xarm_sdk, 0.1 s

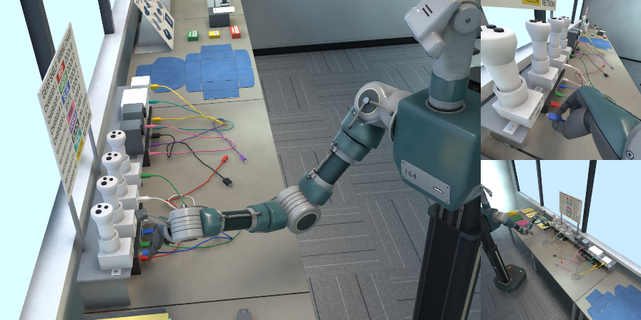R 596 -420 141, 41 -25 -88, -51 -86 0, 2, tips 16 34 125, 16 58 126, 7 45 63, -10 43 56, -22 42 51. Base. Camera 995 636 1168, -45 -69 -57, -82 57 -5
arm.set_servo_cartesian([596.3, -419.7, 141.2, -180.0, -28.7, -30.8])
arm.set_gripper_position(21)
arm.move_thumb(16.3, 34.0, 124.7)
arm.move_index(15.7, 58.1, 125.7)
arm.move_middle(6.6, 44.6, 62.9)
arm.move_ring(-9.8, 43.1, 56.2)
arm.move_little(-22.0, 41.7, 51.2)
base.move(0.0, 0.0, 0.0)

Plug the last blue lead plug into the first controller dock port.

arm.set_servo_cartesian([610.1, -422.5, 140.5, -180.3, -26.2, -38.3])
arm.set_gripper_position(5)
arm.move_thumb(17.3, 44.0, 121.7)
arm.move_index(17.3, 48.1, 122.3)
arm.move_middle(6.6, 44.6, 62.8)
arm.move_ring(-10.0, 42.5, 55.8)
arm.move_little(-21.4, 40.9, 51.8)
base.move(-0.1, 0.0, 0.0)
